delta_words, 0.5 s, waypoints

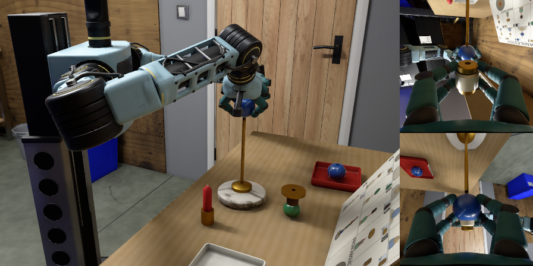R 107 238 832, 16 71 69, -97 0 23, 32, tips 19 -24 130, 19 24 131, -19 24 131, -19 -22 130. L 127 228 931, -22 0 -98, 98 0 -22, 30, tips 19 25 130, 19 -21 130, -19 -26 130, -19 27 130. Base. Camera 495, 0 35 94, 100 1 0

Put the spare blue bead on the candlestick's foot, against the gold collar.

R down 7 near 1 tipaway 0 close 15t499515495i500476491m500478492r500521492 L right 0 close 15t500492499i500517493m500521494r500476491
